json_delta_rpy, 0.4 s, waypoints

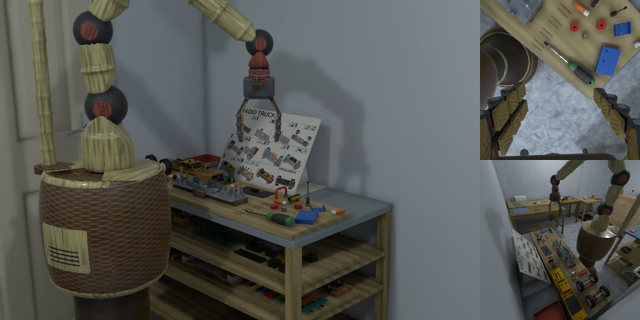R 251 -400 284, -1 1 -100, 41 -91 -1, 93. Camera -1469 -1260 697, 85 46 -25, 47 -88 -1

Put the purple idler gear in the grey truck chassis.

{"arm": {"position": {"x": 64.9, "y": 67.3, "z": -37.5}, "rotation": {"roll": 1.0, "pitch": 0.0, "yaw": 28.3}, "grip": 0.26}}
